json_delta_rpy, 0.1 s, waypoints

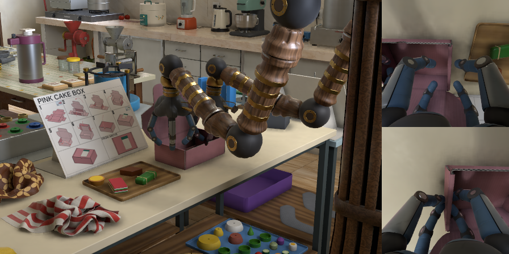R 663 -116 47, 6 8 -99, 68 73 10, 16, tips 0 -13 175, 25 0 174, 1 23 175, -11 -1 174. L 651 105 94, 8 -9 -99, -71 70 -12, 70, tips 0 45 179, 45 0 179, 0 -45 178, -45 0 179. Base. Camera -674 1507 734, 63 -72 -29, -75 -66 0

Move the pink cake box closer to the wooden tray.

{"right": {"position": {"x": 1.1, "y": 0.0, "z": 1.1}, "rotation": {"roll": -0.3, "pitch": -0.3, "yaw": -0.8}, "grip": 0.01, "thumb": {"thumb_x": 0.0, "thumb_y": 2.9, "thumb_z": -1.1}, "index": {"index_x": -3.7, "index_y": -0.1, "index_z": -0.9}, "middle": {"middle_x": -0.5, "middle_y": -5.2, "middle_z": -1.9}, "ring": {"ring_x": 6.0, "ring_y": 1.0, "ring_z": -3.0}}, "left": {"position": {"x": -4.3, "y": -1.1, "z": 9.7}, "rotation": {"roll": 0.6, "pitch": 1.0, "yaw": 0.4}, "thumb": {"thumb_x": 0.0, "thumb_y": 0.8, "thumb_z": -0.1}, "index": {"index_x": -0.6, "index_y": 0.5, "index_z": -0.2}, "middle": {"middle_x": -0.1, "middle_y": -0.1, "middle_z": -0.1}, "ring": {"ring_x": -0.4, "ring_y": -0.1, "ring_z": -0.6}}, "base": {"forward": -0.4, "left": -0.9, "turn_left": 0.0}}
